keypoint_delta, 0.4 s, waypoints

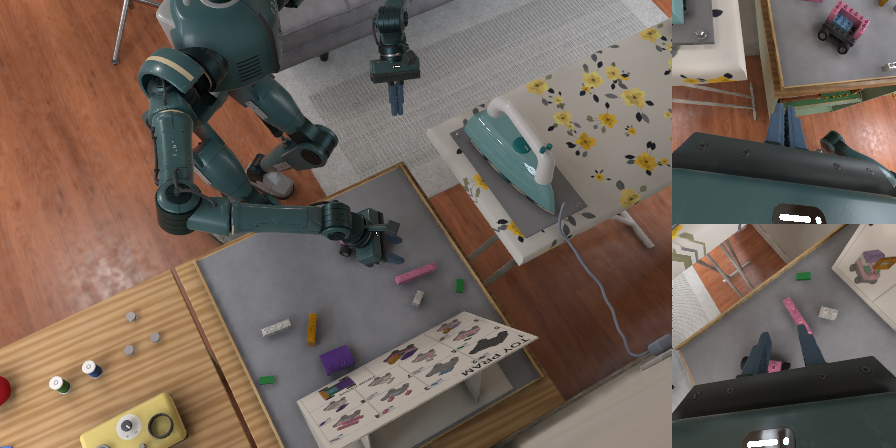R 149 1287 561, 65 76 3, 5 0 -100, 37. L 162 1262 917, 11 75 -65, -99 1 -15, 3. Base. Camera 1391, 1 90 44, 100 -1 0

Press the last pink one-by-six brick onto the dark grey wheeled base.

R553525454478497540509497546 L499501500496500500505500501 B500500500
